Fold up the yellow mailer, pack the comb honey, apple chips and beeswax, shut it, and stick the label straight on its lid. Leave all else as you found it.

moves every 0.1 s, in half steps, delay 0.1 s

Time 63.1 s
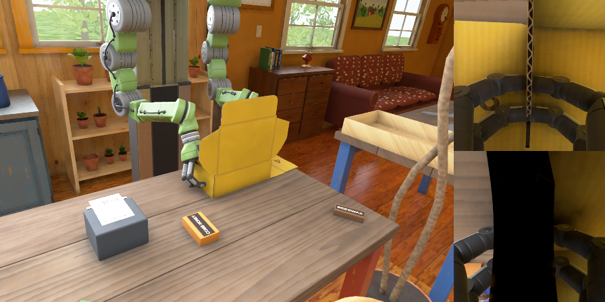C524 R491630472534584457579499562009t518485631i518510631m482510631r482485631e411587547 L536632512519595474420499439000t518506629i518492629m482495629r482505629e498580600

Rt500512493i500483489m500484489r500519489
Rt500519487i500474479m500475479r500528480
R490548508t500515490i500477483m500478483r500524483
R492538506493506496500t500504498i500493496m500493496r500508496 L499520498
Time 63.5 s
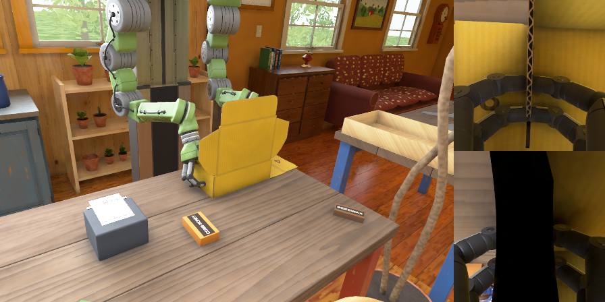C524 R490630472534584457579500561004t519488630i518508630m482508630r482487630e411587547 L536632512520594474420500440000t518506629i518492629m482495629r482505629e498580600

R493526504t500499501i500501501m500500501r500499501 L499520496504504501500
R493516502t500498500i500502500m500501500r500498500
R496506501491504496500t500499500i500501500m500499500r500500501 L501520498503502503500
R492502508m500500499r500499500 L501516498
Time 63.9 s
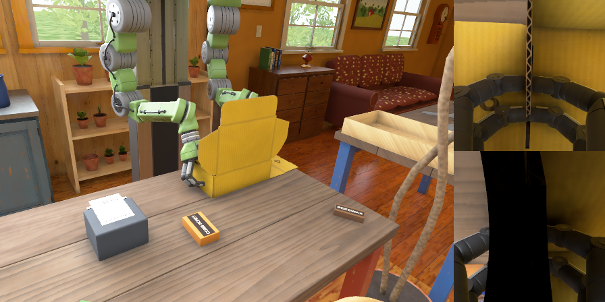C524 R490630472533584457580499560008t519486630i518510631m482509631r482486631e411587547 L535632512520594473420500440000t518506629i518491629m482495629r482505629e498580600

R485498517t500497500i500504500m500503500r500497500 L501510498
R488500513t500496500m500504499r500496499 L500504500
Rt500499500i500501500m500501500r500499500 L502498501
R499504502t500503500i500501500m500501500r500503500 L502496499
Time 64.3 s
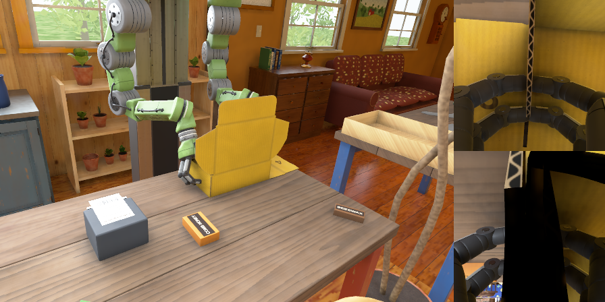C524 R488629474534582454581500559015t519483630i518513631m482512631r482483631e407586550 L535631511519595475420500441000t518506630i518492630m482495629r482505629e498580599

R499506502t500505500i500498500m500499500r500503500
Rt500505500m500499500r500505500
R498504501t500502499i500495498m500496498r500504498
R499502502t500509494i500485490m500485491r500515491
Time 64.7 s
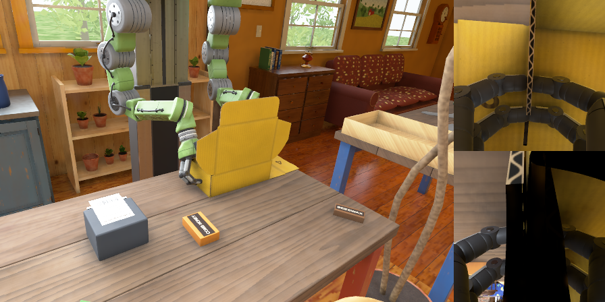C524 R488629474534582454581500559009t519488631i518512631m482511631r482486631e407586550 L536631511518595475419500441000t518506630i518492630m482495629r482505629e498580599

R499502502t500516489i500475481m500476482r500524482
R499500502t500518486i500474478m500474479r500527478
Rt500518487
Ri500474479
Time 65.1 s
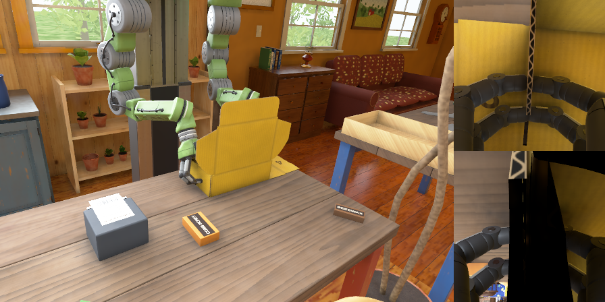C524 R488629475533582454581500559005t519489629i518509630m482508629r482487630e406586550 L536631511518595475419500441000t518506630i518492630m482495629r482505629e498580599

hold
hold
R500504500498504499500
R498510499498508499500
R498516501498508499500
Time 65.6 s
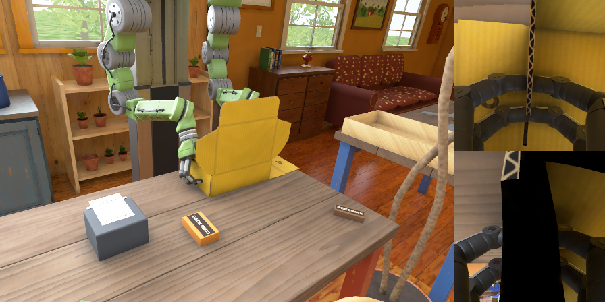C524 R488629475532582454582500557004t519489630i518509630m482509629r482488630e407586550 L536631511518595475419500441000t518506630i518492630m482495629r482505629e498580599

R497522503
R495530503
R495538505t499514491i500479485m500479485r500521485
R494544507t500505497i500492496m500492496r500508496
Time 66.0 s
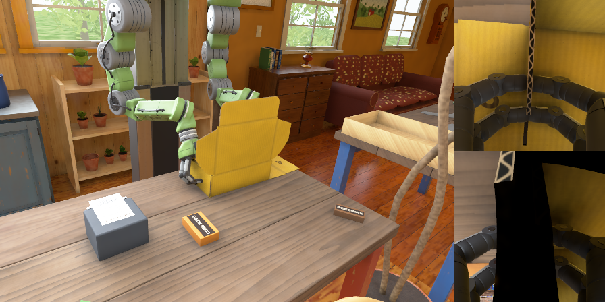C524 R488629475533582453583499556005t519489629i518509629m482509629r482488630e407586550 L536631511518595475419500441000t518506630i518492630m482495629r482505629e498580598

R492550506t500499500i500500501m500500501r500500501 Lt501482484
R492552506t500498500i500501500m500501500r500499500 L500502500
R492554506t500498500i500502500m500502500r500498500
R493552504t500498500i500503500m500502500r500498500
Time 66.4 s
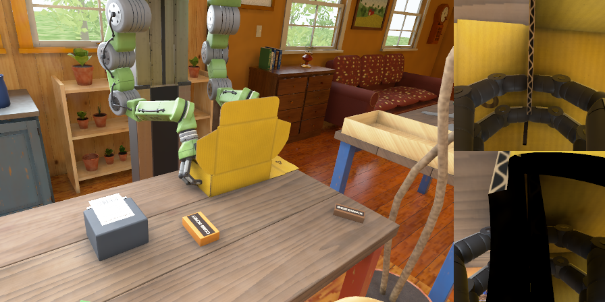C524 R488630475531584456583499556008t519486630i518510630m482510630r482487630e408586549 L535631511518595475419500441000t519506630i518492630m482495629r482505629e498580598

Rm500502500
Rr500499500
hold
hold
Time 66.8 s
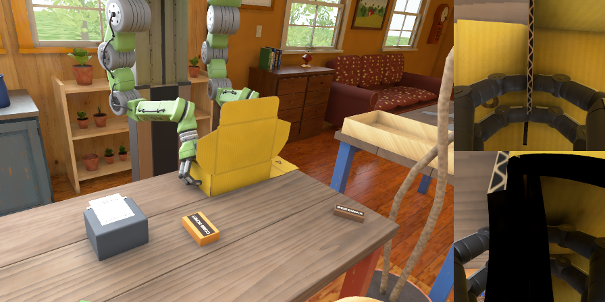C524 R488630475531584456582499557012t519485630i518513630m482512630r482485630e408586549 L535631511518595475419500441000t519506630i518492630m482495629r482505629e498580599

R491548502t500501501m500501501
R493546502490504497500t500506498i500491496m500492497r500509496 L502502499500500500500t499486489i500523483m500521485r500479484
R493544502t500502501i500498501m500499501r500502501 L504504499496504499500t500495497i500509496m500508496r500492496
R493540502t500500501i500496501m500496501r500499501 L504506501495508497500t500501500i500500501m500501500r500499500
R496534501t500504498i500495498m500495498r500506497 L504504501497506497500t500502500i500499500m500499500r500501500
R496530499t500512493i500483489m500484489r500518489 Lt500500499i500500499m500501499r500499499
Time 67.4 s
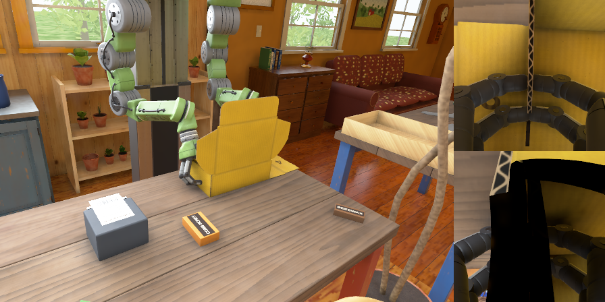C524 R488630475531585457582499557008t519486631i518510630m482510630r482486631e408586549 L536631512519594472418500443000t519507630i518492631m482495630r482506630e498580600

Rt500519487i500475479m500476480r500527480 L503500497t500500499i500500499m500500499r500500499
R496528499t500519486i500474478m500475478r500528479 L501494498t500502500i500497500m500498499r500502499
L501480498t500510501i500491500m500491500r500509500
Ri500474478 L500462500t500504500i500496500m500497500r500503500e501498498
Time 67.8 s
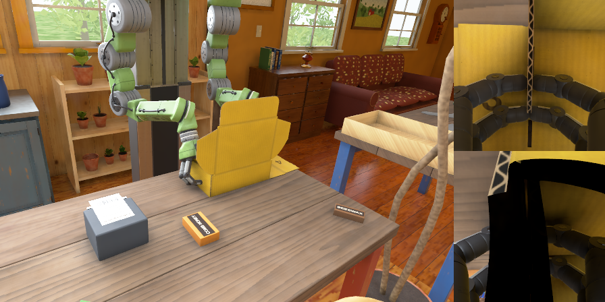C524 R488631475530585457582499557004t519488630i518508630m482508629r482488630e408586549 L536630512519594472417500444004t519509630i518490630m482492629r482508630e498580601

L493428513500504500500t500506500i500494500m500493501r500507501e499492504
L485404527504512499500t500501500i500498500m500497501r500503501
L484430545514542493500t499507501i500493500m500491501r500509501
L484472560526576488500t499502500i500499500m500497500r500503500
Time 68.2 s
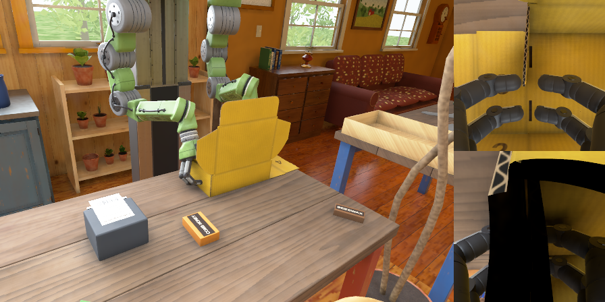C524 R488631475530585457582499557004t519488630i518508630m482508629r482488630e408586549 L534616515519594471415501448016t519516630i518484630m482486630r482514630e497578602

L485492564530592487500t500506500i500494500m500493500r500507500
L485496564532594488500t500501500i500499500m500498500r500501500
L485498564532596488500t500506500i500493500m500493500r500507500
L485498564530596487500t500501500i500498500m500498500r500502500e489498526
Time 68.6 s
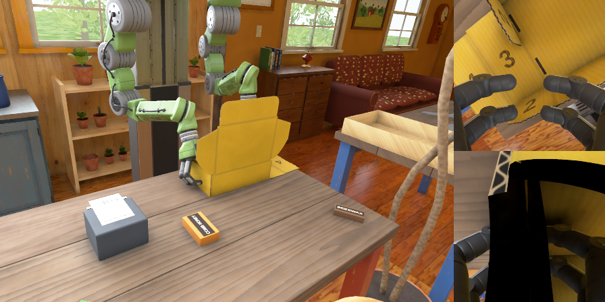C524 R488631475530585457582499557004t519488630i518508630m482508629r482488630e408586549 L530612529513597481402515509026t518521631i518479631m482480630r482521631e494575608

L485496564531594485500t500506500i500494500m500494500r500507500e490500530
Re478502513 L486500569533590486500t500501500i500499500m500499500r500501500e490502537
L487522581530564489500t500506501i500494500m500494500r500506500
L491546589525532490500t500506501i500494500m500493500r500506500
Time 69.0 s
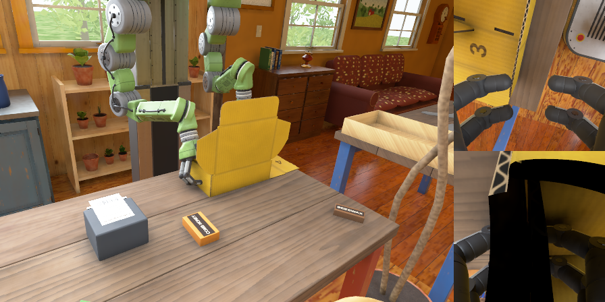C524 R488631475530585457582499557004t519488630i518508630m482508629r482488630e408587549 L526611546516599495438514577035t518526631i518474631m482475631r482526631e491575619

L501566558516512494500t500506500m500494500
L510572515
L509546496
L505516497
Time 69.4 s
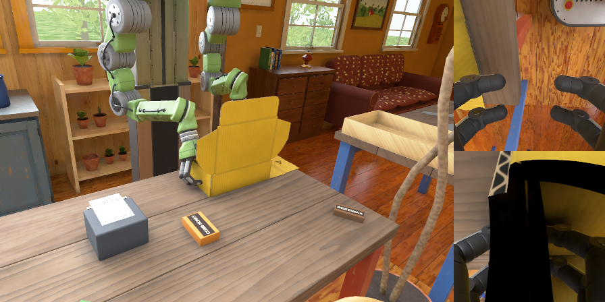C524 R488631475530585457582499557004t519488630i518508630m482508630r482488630e408587549 L527623557519598502446509584047t518532631i518469631m482469631r482531631e488578625

hold
L501500498
L504500493
L519500474495502503500
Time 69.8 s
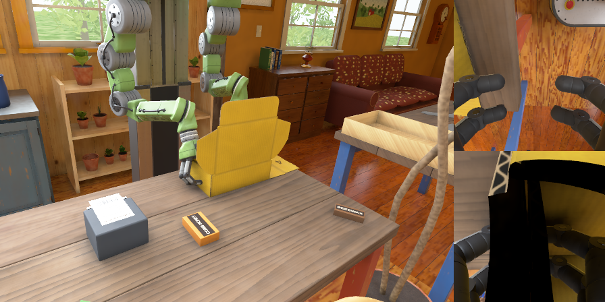C524 R488631475530585457582499557004t519488630i518508630m482508630r482488630e408587549 L527625557519598502446509583048t518532631i518468631m482468631r482531631e488578625

L535498453488502507500
L531498438485500509500
L521500429483500510500
L505500427483500508500
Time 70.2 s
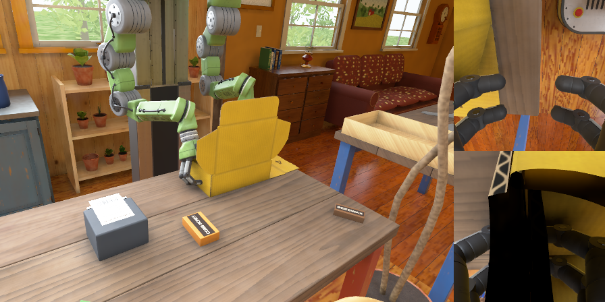C524 R488631475530585457582499557004t519488630i518508630m482508630r482488630e408587549 L532625548515599496446512583047t518532631i518469631m482468631r482531631e489580617

L489500431486500507500
L475500444i500498500
L467500460498500501500t500498500i500501500m500502500r500498500
L465502474t500497500i500506499m500506499r500495499
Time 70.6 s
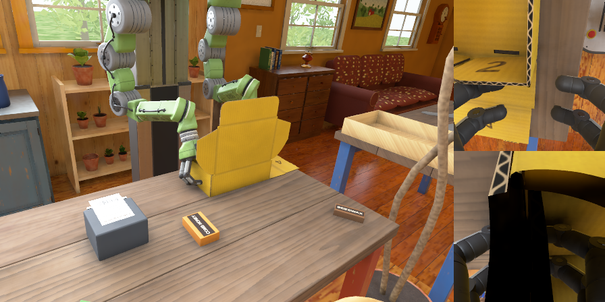C524 R488631475530585457582499557004t519488630i518508630m482508630r482488630e408587549 L530625533510598486445517582047t518532631i518469631m482468631r482531631e493582610

L471500484t500492498i500513496m500513496r500488496
L478500488t500485494i500523490m500523490r500477490
L484500490t500483492i500525487m500524487r500476487
L491500494t500504502i500493504m500492504r500508504
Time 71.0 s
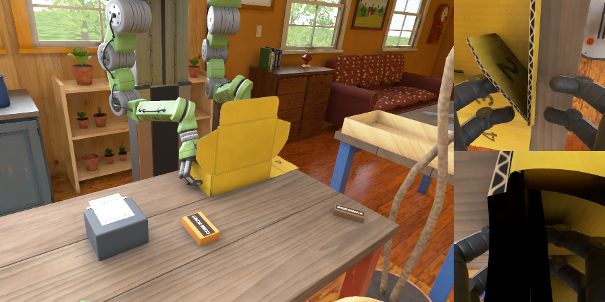C524 R488631475531585457582499557004t519488630i518508630m482508630r482488630e408587549 L523625529510598486445517582020t518520627i518484626m482486624r482515625e495582609

Lt500510505i500482508
Li500476509r500517508
Lt500501501i500487504m500495502r500504502
Li500495502
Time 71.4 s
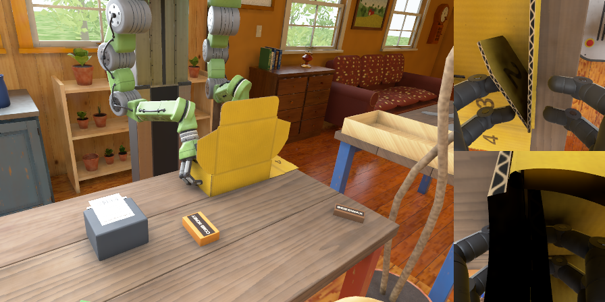C524 R488631475531585457582499557004t519488630i518508630m482508630r482488630e408587549 L522625529510598486445517582037t518526630i518472631m482476630r482524630e495582609

Lt500498500i500500501m500501500
Li500503500
Lt500497500i500496500m500502500r500498500
Lt500499499i500502499m500503499r500497499
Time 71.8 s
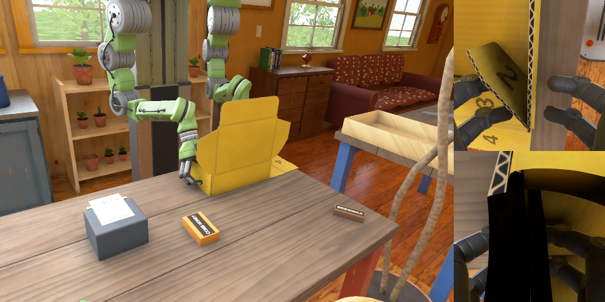C524 R488631475531585457582499557004t519488630i518508630m482508630r482488630e408587549 L522625529510598486445517582040t518524630i518468633m482476630r482524630e495582609

Lt500493496i500514495m500513494r500487494
Lt500486493i500528488m500522488r500477487
Lt500483491i500532483m500526484r500474483
Lt500490496i500519491m500515492r500485492
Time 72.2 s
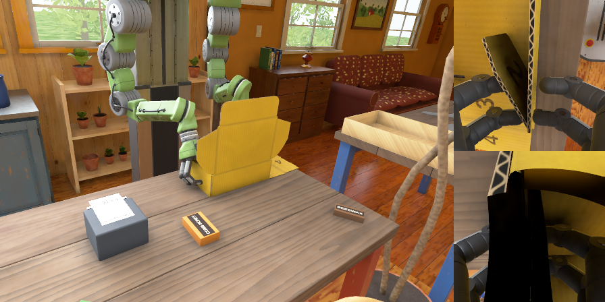C524 R488631475531585457582499557004t519488630i518508630m482508630r482488630e408587549 L522625529510598486445517582013t518513625i518484626m482492622r482507622e495582609

Lt500510506i500492507m500492509r500508509
Lt500508505i500496505m500496506r500504507
Lt500505503i500501502m500500503r500500504
Lt500498502i500499503m500495503r500506503
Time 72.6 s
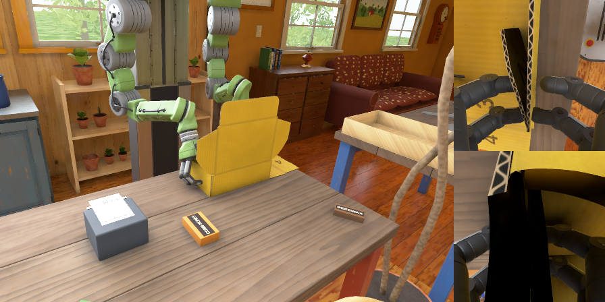C524 R488631475531585457582499557004t519488630i518508630m482508630r482488630e408587549 L522625529510598486445517582016t518518629i518486629m482490628r482509628e495582609

L501500498
hold
Li500499501m500498501
R501502498500500500500
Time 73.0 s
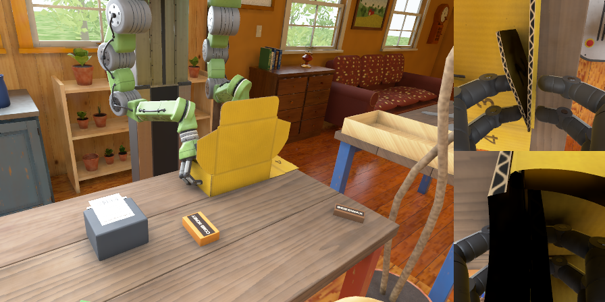C524 R488631475531585457582499557004t519488630i518508630m482508630r482488630e408587549 L522624529510598486445517582015t518515631i518484631m482485630r482515630e495581609

hold
hold
Li500501499
hold
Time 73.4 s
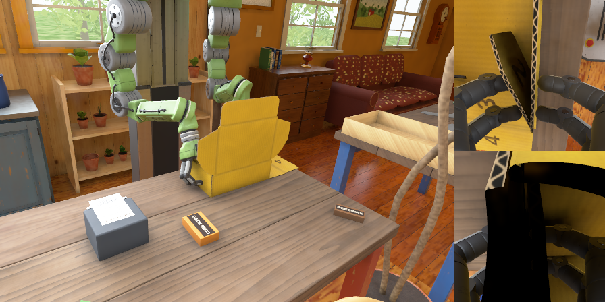C524 R488631475530586458582499558004t520488630i518508630m482509629r482488630e409587548 L523625528510599486445517582016t518515631i518483632m482485631r482515630e495582609

Lt500498500i500502499m500501500r500499500
R499506502495502497500 Lt500498499i500504498m500502499r500498499
R499512502493502496500 L499500502500498500500t500495497i500509495m500507496r500493497
R498520499491502496500 Lt500491495i500516491m500514493r500487493
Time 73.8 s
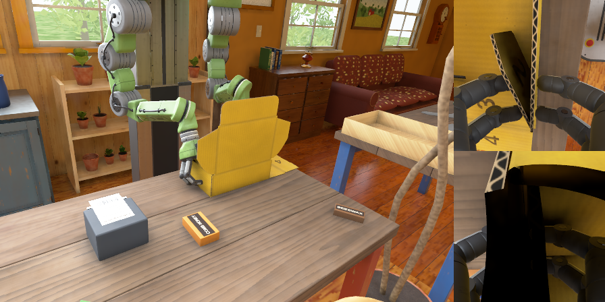C524 R488630475531585457582500558004t520488630i518508630m482509629r482488630e408587549 L522625529510599486445517581012t518513630i518486631m482488629r482513629e495581609

R498526499489502493500 Lt500493496i500511494m500509495r500491495
R498528499 Lt500494497i500506498m500505498r500495498
Lt500496499i500503501m500502501r500498501
Lt500497499i500501501m500500501r500500501
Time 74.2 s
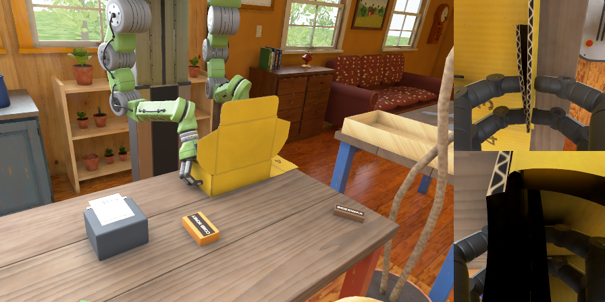C524 R488631475531585458582499558004t520488630i518508630m482508629r482488630e409587549 L522625529510598486444517581003t518511629i518491628m482494626r482507627e495581609

Lt500498499i500500501m500499501r500501501
Lt500499499i500499500m500498501r500502501
L504500499m500499500r500501500
L510500501t500501500m500501500r500499500
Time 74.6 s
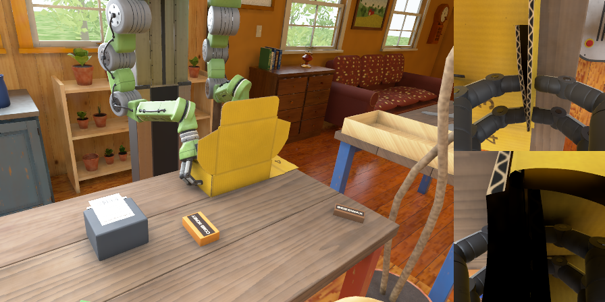C524 R488631475531585457582499558004t520488630i518508630m482508629r482488630e409587549 L522625529510598486444517581005t518511630i518490630m482492628r482508628e495581609

L527502509t500501500m500500499r500500499
L546502520502500499500
L562500531i500500499m500499500r500501500
L575500536500500500500t500499499m500499500r500501500
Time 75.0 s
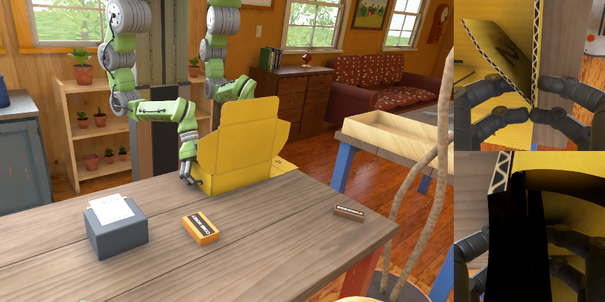C524 R488631475531585457582499558004t520488630i518508630m482508629r482488630e409587549 L531624534511599486444517581007t518513630i518490630m482492627r482508627e493582609

L569502522499522502500t500506499i500493500m500492501r500508501
L554502498499554502500t500504501i500494501m500492502r500507502
L546500481498572499500t500505500i500493501m500492502r500508502
L543498478499576498500t500500501i500498501m500496502r500503502
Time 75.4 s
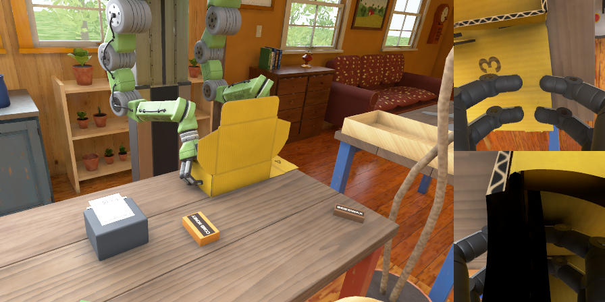C524 R488631475531585457582499558004t520488630i518508630m482509629r482488630e409587549 L543625535505598483468517593016t518517630i518485630m482486629r482514629e494582605

L543498478501576498500t500505500i500494500m500493501r500506501
L545498479500576500500t500502500i500498500m500497501r500503501
L545502487500576500500t500505500i500495501m500494501r500506501
Re478500515 L546508498500576500500t500502500i500498500m500498500r500502500e545506464
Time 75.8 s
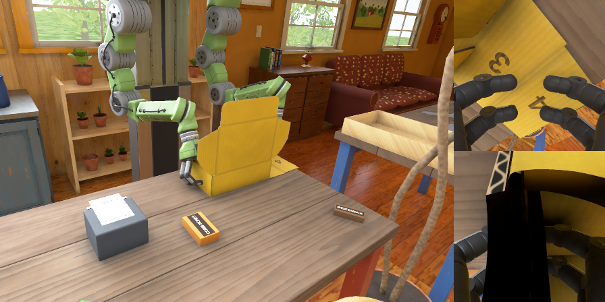C524 R488631475531585457582499558004t520488630i518508630m482509629r482488630e409587549 L553624531494598483531518593025t518521630i518480630m482480631r482520631e504583593

L546514506498576499500t500505500i500494500m500495500r500506500
L547514510498574499500t500501500i500497500m500498500r500502500
L539518510500562500500t500504500i500495500m500495500r500505500
L527524507500544500500t500507500i500492500m500492500r500508500
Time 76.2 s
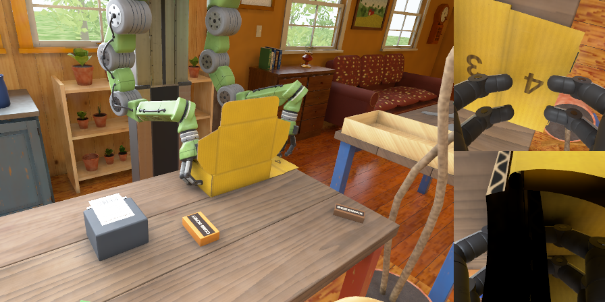C524 R488631475531585457582499558004t520488630i518508630m482508629r482488630e409586549 L563628533485598488574519564033t518525631i518475630m482476631r482524631e513584587

L515520504500524500500t500507500i500493500
L506508502501508498500
L501502498
hold
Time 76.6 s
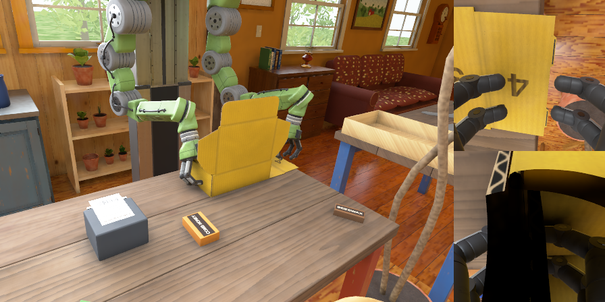C524 R488631475531585457582500558004t520488630i518508630m482508629r482488630e409586549 L565630534484598489581519556047t518531630i518469631m482469631r482532631e515584586

hold
hold
L500500500
L499498502
hold
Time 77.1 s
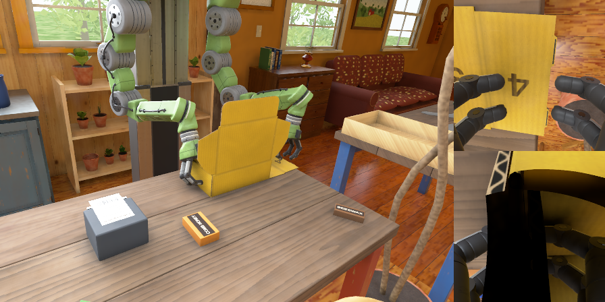C524 R488631475531585457582499558004t520488630i518508630m482509629r482488630e409586549 L564630534484598489581519556047t518532631i518468631m482468631r482532631e515584587

hold
L499510496500492500500
L498516493498484499500
L497516495493486494500
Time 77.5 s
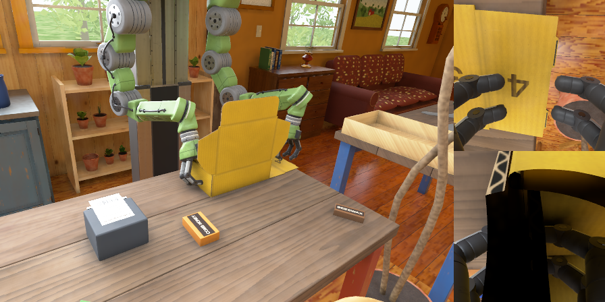C524 R488631475531585457582499558004t520488630i518508630m482509629r482488630e409586549 L564631534485598488577519560047t518532631i518468631m482468631r482532631e514585587

L499514498488490491500
L497508495491486494500
L498502491497476497500
L499500487499464498500
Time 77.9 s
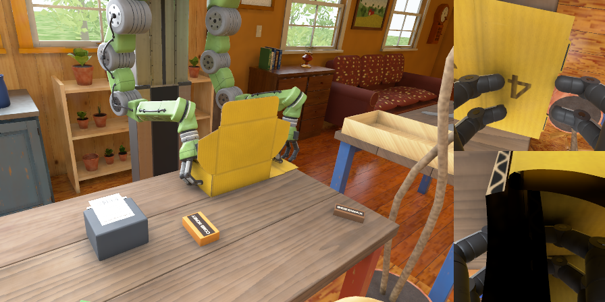C524 R488631475531585457582500558004t520488630i518508630m482509629r482488630e409586549 L564633533491598481572519567048t518532631i518468631m482468631r482532631e510587590

L499500487501456502500
L499500489509470513500
L497500489514488524500t500494499
L496498491520502532500t500492499
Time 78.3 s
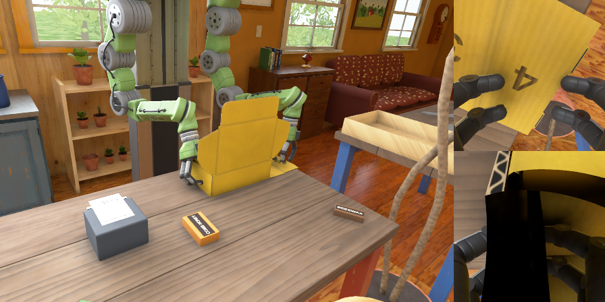C524 R488631475531585457582500558004t520488630i518508630m482508629r482488630e409586549 L565633532491598484554519582054t518538631i518468631m482468631r482532631e510586589

L498496491525512538500t501490498
L494494492529524539500t501488498
L489496493528534534500t501488497
L485496494521542522500t500488497
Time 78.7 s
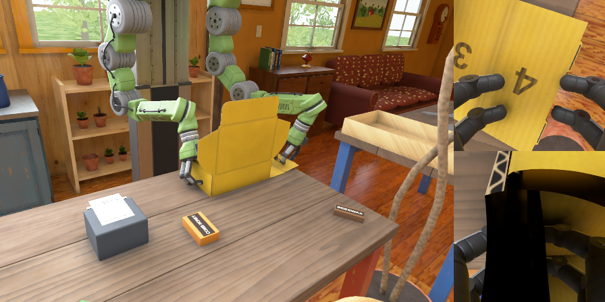C524 R488631475531585457582500558004t520488630i518508630m482508629r482488630e409586549 L564632532465593506560518578052t519536632i518468631m482468631r482532631e525577578

L483496495510546509500t500488497
L481496501496552499500t500489497
L483492508484560492500
L485488510464558486500e444530549
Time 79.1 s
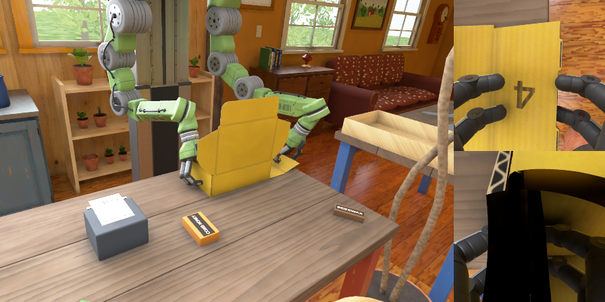C524 R488631475530585457582500557004t520488630i518508630m482508629r482488630e409586549 L562630533466592522584518552047t519531630i518468631m482468630r482532631e528570571

Re478502515 L487484511448550484500t499493498e433540573
L490486508457532489500t499495499e449528559
L493494502481514495500t499498500
Lt499499501r500497499
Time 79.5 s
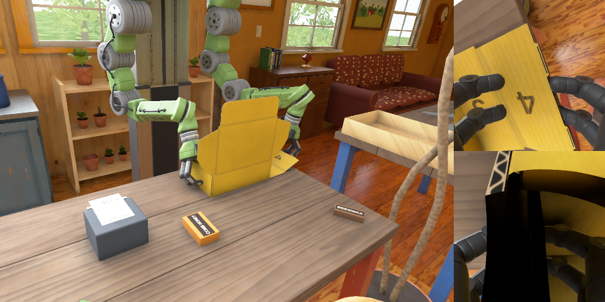C524 R488631475531585457582499558004t520488630i518508630m482509629r482488630e409586549 L560628535480598502597519518041t518525629i518468631m482468630r482533631e516577584

Lt500502501
L501500498t500503501
L495490495497494497500t500503501
L486478490491488496500t500504501
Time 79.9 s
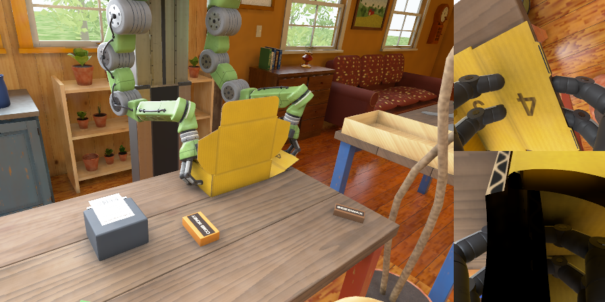C524 R488631475531585457582499558004t520488630i518508630m482509629r482488630e409586549 L560627534480598502596519518043t518528630i518468631m482468630r482532631e515577584

L475456483490486497500
Re478504515 L467434475496484501500t500503500e486456505
Re478506515 L460426465499480504500e490434499
L452428456498474506500
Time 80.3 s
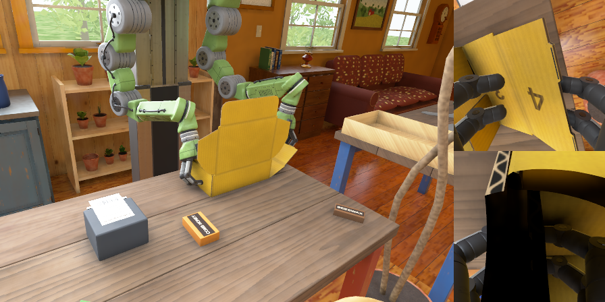C524 R488631475531585458582499558004t520488630i518508630m482509629r482488630e409586549 L554616530482598494594519529047t518531631i518468631m482468630r482533631e512573586

L445436450498472506500
L438444444498472508500
L434456443496474509500r500498499
L434468443496476509500e490494491
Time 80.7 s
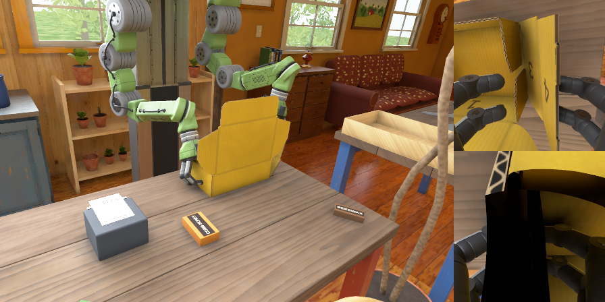C524 R488631475531585458582499558004t520488630i518508630m482509629r482488630e409587549 L539602518480597488584524549048t518532630i518468631m482468630r482533631e508561585

L441480449496484509500
L450490462496494507500
L501496498494500507500
L562500541493502511500
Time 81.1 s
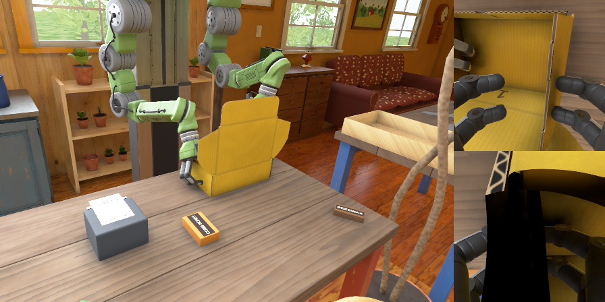C524 R488631475531585457582499558004t520488630i518508630m482509629r482488630e409588549 L529598510476596484579529555048t518532630i518468631m482468631r482532630e507561584

L599508565493500513500
L605516571493500511500r500499500
L603524571494500507500
L602530568497500505500r500500501
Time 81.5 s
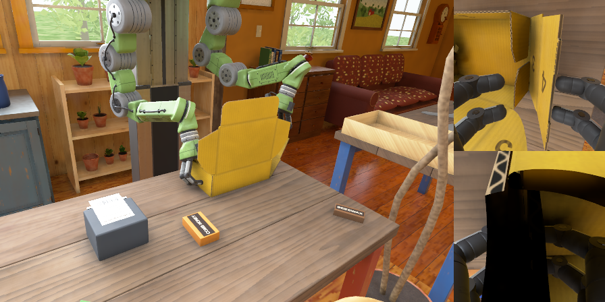C524 R488631475531585457582499558004t520488630i518508630m482509629r482488630e409588549 L552601526468592477576539552048t518532630i518468631m482468631r482531630e514560587

L600538568499500504500r500501500
L597548565499500502500e551502501
L576570551501500496500e537516501
Re476496514 L546596531506500491500
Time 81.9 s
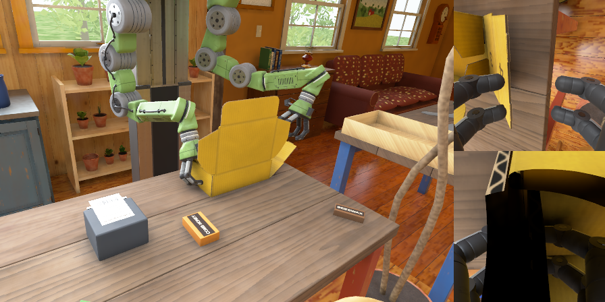C524 R488631475531585457582499558004t520488630i518508630m482509629r482488630e409588549 L572612539465591476575542552048t518532630i518468631m482468631r482532630e524561587

L521578514506500491500
L507534504
hold
hold
